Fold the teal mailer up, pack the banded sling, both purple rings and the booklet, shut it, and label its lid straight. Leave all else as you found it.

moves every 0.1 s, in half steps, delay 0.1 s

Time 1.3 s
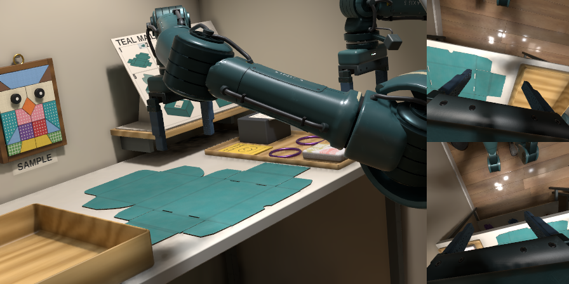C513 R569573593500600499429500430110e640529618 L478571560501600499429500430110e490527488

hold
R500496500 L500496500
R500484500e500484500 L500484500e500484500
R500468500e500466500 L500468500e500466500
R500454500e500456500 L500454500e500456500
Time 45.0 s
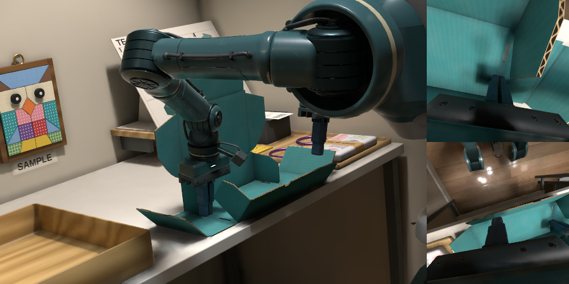C513 R548604616481598489433479429000e624547661 L480622599490599509430500428004e468528533

R512594505492500505500e529526490
R510566521e529514492
R518528531
R516506549 L504522500500502498500
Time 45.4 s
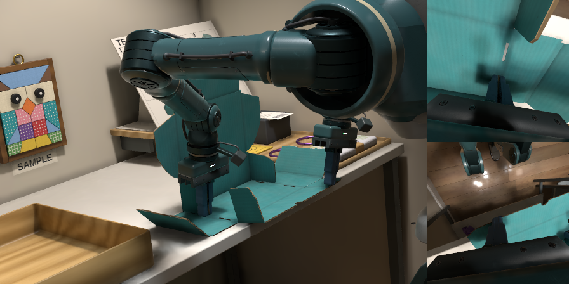C513 R552619617478596485434474430000e631550659 L480622599490599508431499428004e468527533

R503502566
R484502573
R469500568
R454492553
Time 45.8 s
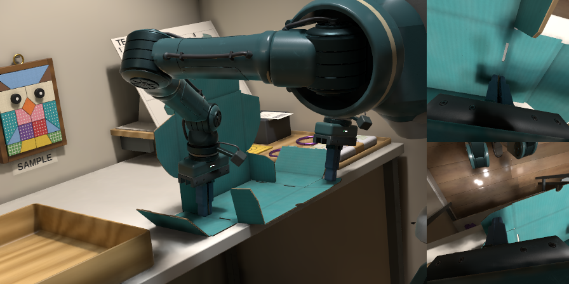C513 R551619630478596485434474430000e633548659 L480622599490599508431499428004e468528533

R441484537
R432482517
R430484496
R434488475
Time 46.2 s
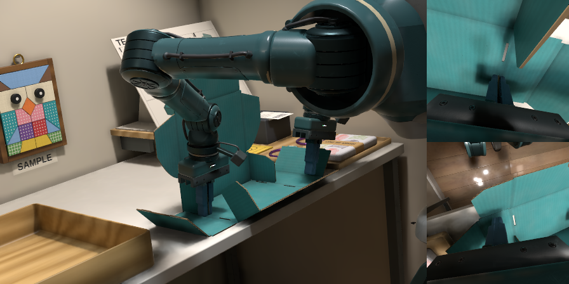C513 R539616636478596484434474430000e622549661 L480622599490599508431499428004e468527533

R443494463e438502501
R466498473
hold
hold
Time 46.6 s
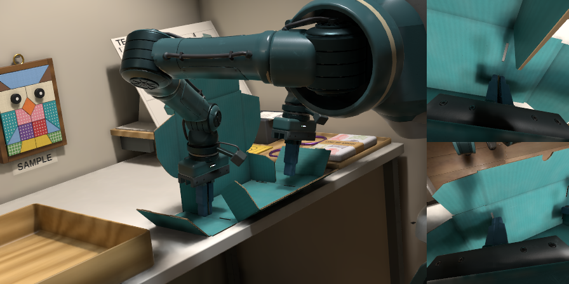C513 R529614631478596485434474430000e613549661 L480622599490599508431499428004e469527534

R498502502
R496504496
R490508471
R486510449
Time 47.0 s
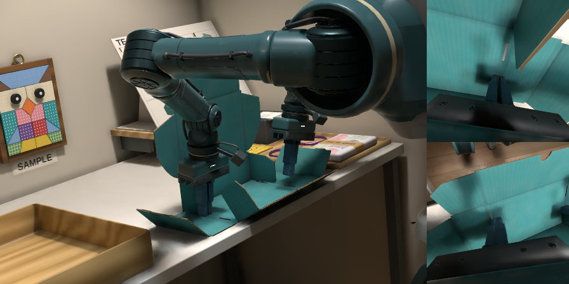C513 R529614630478596485434474430000e612550661 L480622599490599508431499428004e468527533

R490510451
R499510468
R506512478
R508510479
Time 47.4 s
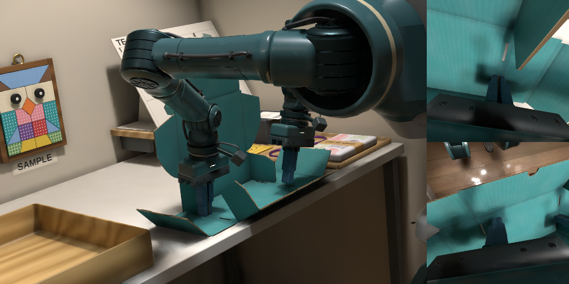C513 R528616621478596485434474430000e608552660 L480622599490599508431499428004e468527534

R503508486
R500502502
R493492534
R493482564
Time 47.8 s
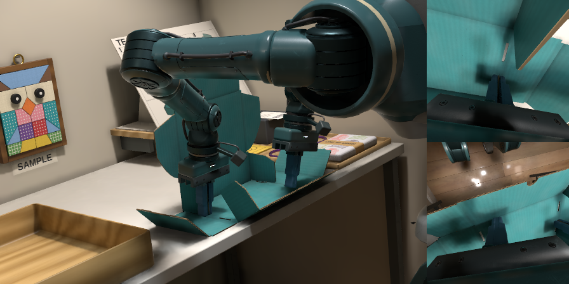C513 R529617619478596485434474430000e609552660 L480622599490599508431499428004e469527534

R510486575
R531490571502500500500
R538472551510500497500
R536448527519500493500e521460508
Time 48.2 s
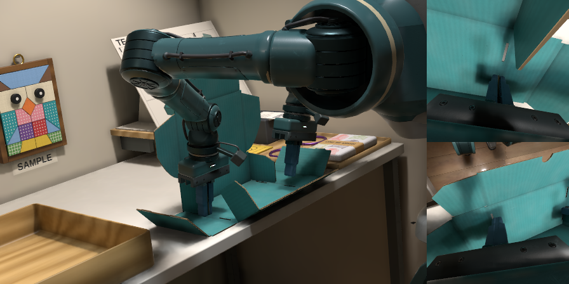C513 R531614632478596485434474430000e615549661 L480622599490599508431499428004e468527534

R526434502525502490500
R517434485525502490500
R503444464525502492500
R496460452523496492540
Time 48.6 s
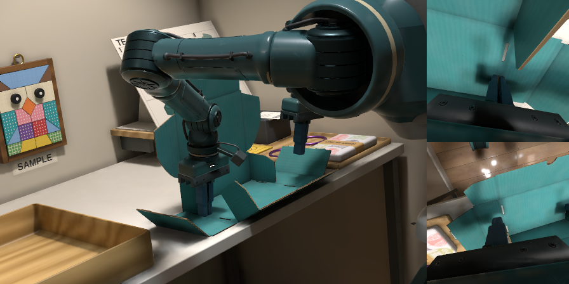C513 R538600633484599503432491427000e614540662 L480622599490599508431499428004e468528533

R493480463519466489540
R497496488515436489540
R500502500511420489540
R498502502511416489540e500484502
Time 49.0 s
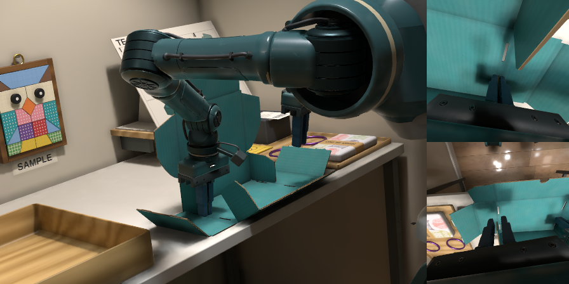C513 R537596627487598512457506410025e608538662 L480622599490599508431499428004e468528533

R496502502511416489540
R498502502511416489540
R500502502511416489540
R500502502511416489540
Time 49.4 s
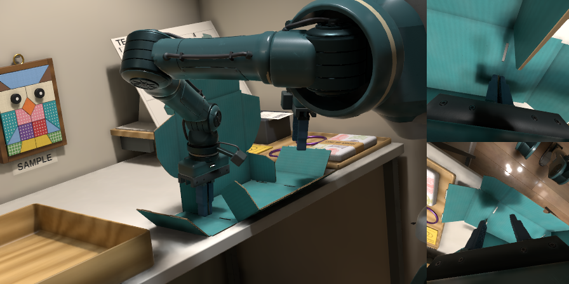C513 R537596627487598512518514403061e607536662 L480622599490599508431499428004e468528533

R498502500511416489540e500486502
R498500502511420491536
R498500502506450494500
R498502502502482498500
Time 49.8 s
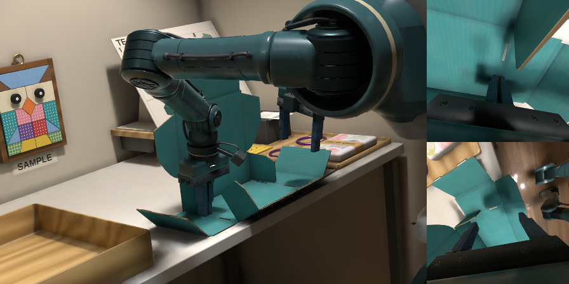C513 R537596627487598512570517430097e607533662 L480622599490599508431499428004e468528533

hold
hold
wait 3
R498502504
hold
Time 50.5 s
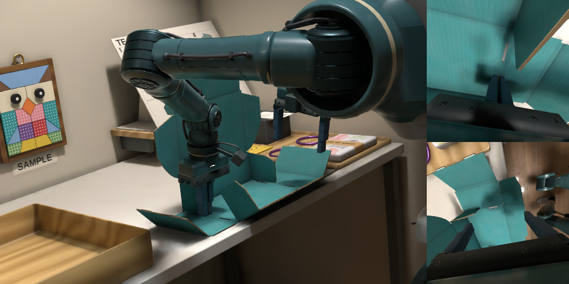C513 R537596627487598512572518432110e607534662 L480622599490599508431499428004e468528533

hold
hold
R498502502494542504460
R498502502487584509460
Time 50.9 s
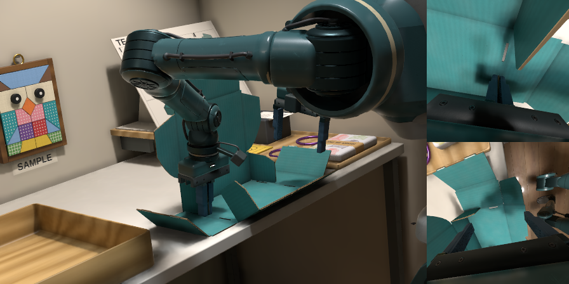C513 R537596627487598512564517425105e607534662 L480622599490599508431499428004e468528533

R498502502485602513460e504510500
R500502502485604513460
R498500502485604513460
R500502500485604511460
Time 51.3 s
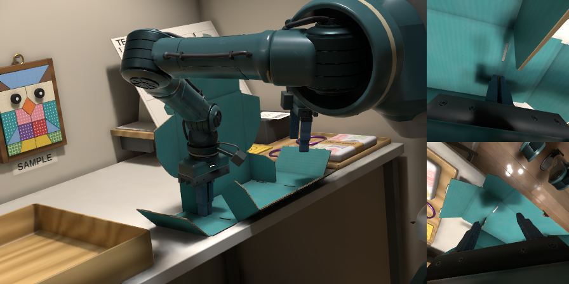C513 R537596627487598512493511401069e608537662 L480622599490599508431499428004e469527534

R498502502485604511460e500510500
R500504498487596511460
R510510479491560507460
R522520456496524504460
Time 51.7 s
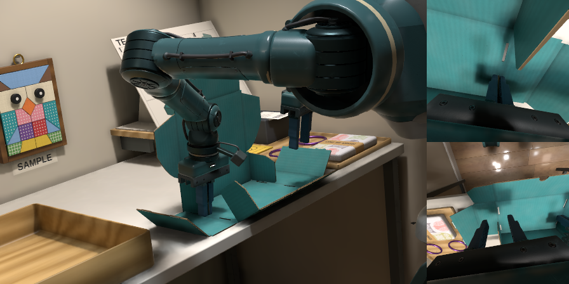C513 R538596625487598512435501424033e607540662 L480622599490599508431499428004e469527534

R528526444500504500467
R531528442500500500500
R530530444504500506500e486520495
R530532450507500511500e488524495
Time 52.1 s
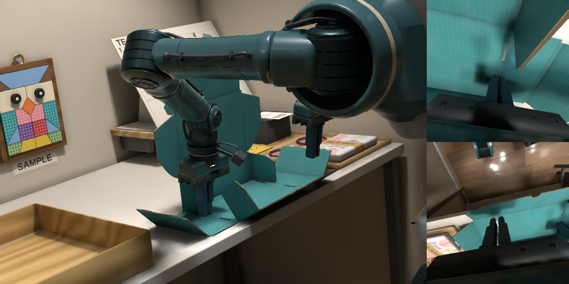C513 R545602614485598513433500426000e605544661 L480622599490599508431499428004e468527534

R525538458511500515500e487530493
R521544468513500519500
R509554483514500521500
R496562500514500521500
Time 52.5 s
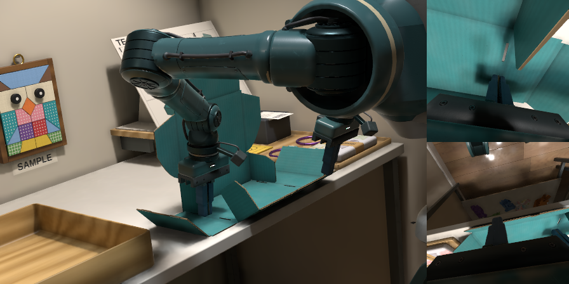C513 R549611607473593523433498426000e603552659 L480622599490599508431499428004e469527534

R479562516514500521500
R470550528515500519500
R472520528509500513500
R478490520502500506500e505482510
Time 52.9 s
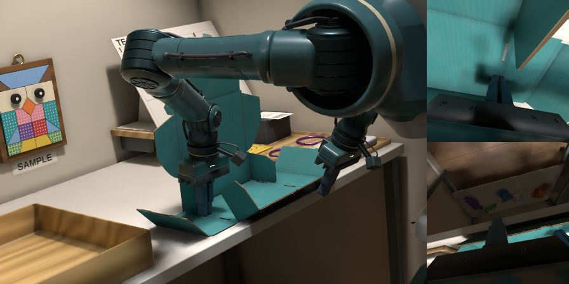C513 R544621611461587531433496426000e604559657 L480622599490599508431499428004e469527534

R483472517496500504500
R483466517492498499500
R480468519488498495500
R480472521485498491500
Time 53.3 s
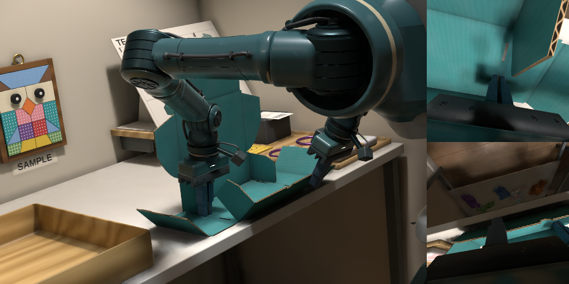C513 R541614614461588526434493425000e607552660 L480622599490599508431499428004e469528534

R478478520481498490500
R476480522481498490500
R480486519485498493500
R485492515488498495500
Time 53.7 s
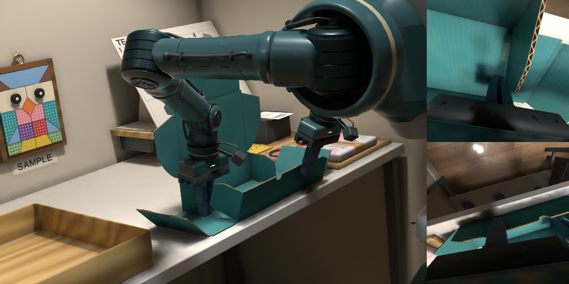C513 R537610618466593514434487426000e610546661 L480622599490599509431500428004e468528533

R487496511490500495500
R487498511492500495500
R491500507
R500504504498500498500
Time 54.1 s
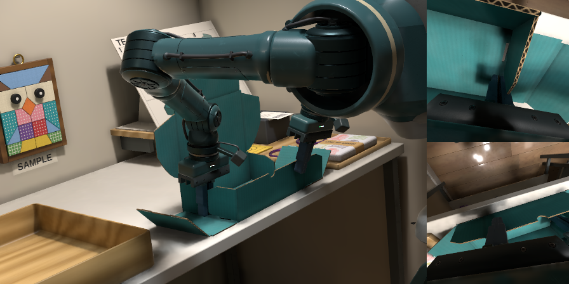C513 R535609619469595508434485426000e610545662 L480622599490599508431499427004e469528534

R524512496490498495500
R551522488483496493500
R565528489479496492500
R566530497477496492500
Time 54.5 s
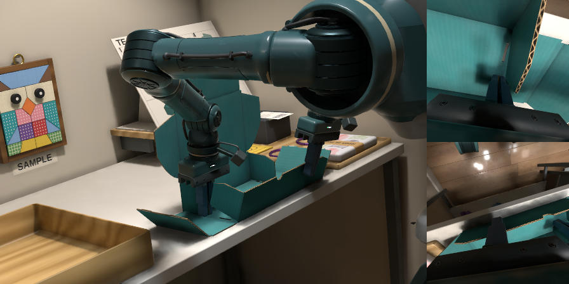C513 R544613617473596498435480427000e619546662 L480622599490599508431499428004e469528534

R563532509479496492500
R557528515481496492500e565490491
R535518511488496495500e537488495
R512508505496498498500
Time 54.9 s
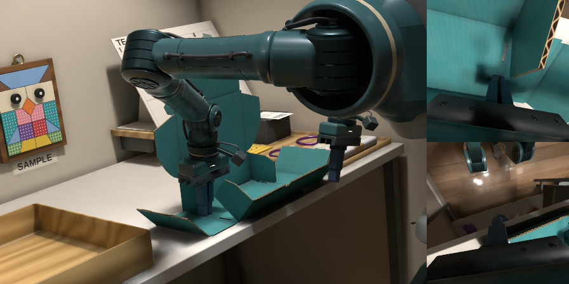C513 R555618619478596484436473428000e632544660 L480622599490599508431499428004e468528534

R500502502
hold
R497502508
R496506530
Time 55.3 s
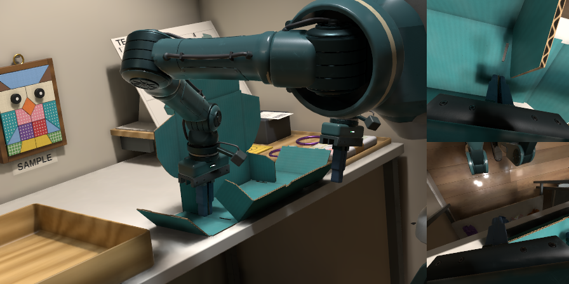C513 R555618620478596484436474428000e632544660 L480622599490599508431499428004e469528534

R494508554
R487506565
R479504565
R465498557
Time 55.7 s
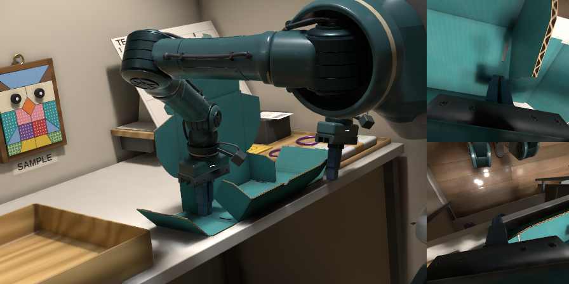C513 R553619632478596484436473428000e634543660 L480622599490599508431499428004e469528534

R454490545
R446480528
R441472511
R438472493
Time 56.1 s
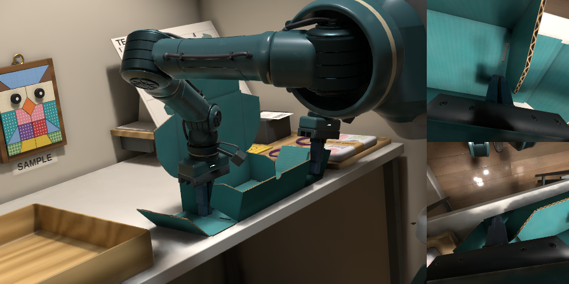C513 R544616638478596484436473428000e629543661 L480622599490599509431500428004e468528533

R439478481
R444488468e440494503
R451496456
R462508447
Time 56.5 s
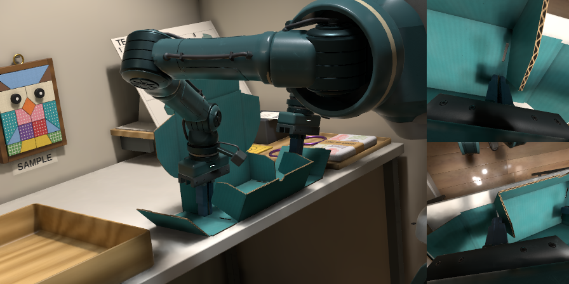C513 R531612631478596484436474428000e613542662 L480622599490599508431500428004e468528533

R474518444
R490520455
R498518470
R504518478
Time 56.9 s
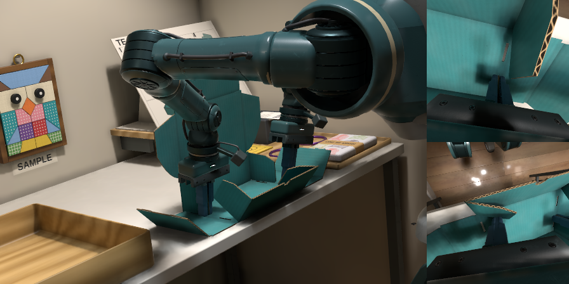C513 R528615622478596485436474428000e607545661 L480622599490599508431499428004e469528534

R505516482
R503510490
R500502502
R498486530
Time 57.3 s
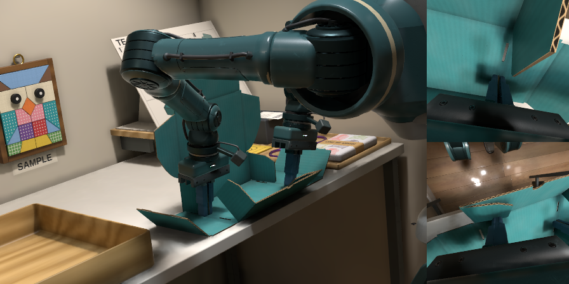C513 R529617619478596485436474428000e607546661 L480622599490599508431499428004e468528533

R499470558
R514474573
R533482571502500498500
R539470559510502495500
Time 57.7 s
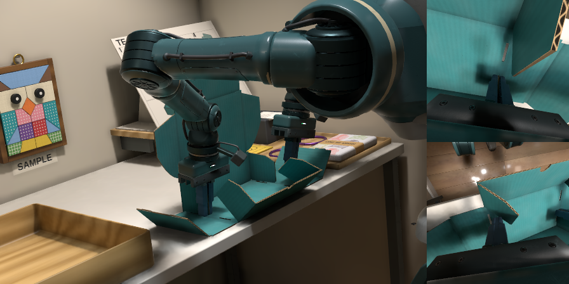C513 R532611633478596485436474428000e615542662 L480622599490599508431499428004e468528533

R535448545519502493500e532458505
R521430520525502492500
R507428492525502492500
R493446461525502492500
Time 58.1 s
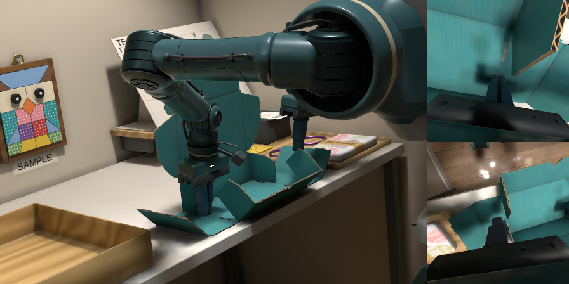C513 R537598637483598501434489426000e617534663 L480622599490599508431499428004e468528533

R486470443523496492540
R489490457519466491540
R495498484515434489540
R498502498513418489540e492488499
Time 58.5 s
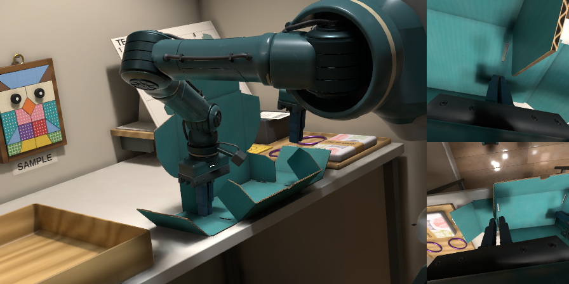C513 R536594629487598512453504412017e607531662 L480622599490599508431499428004e468528533

R498502502511416489540
R498502502511416489540
R500504502511416489540
R498500502511416491540
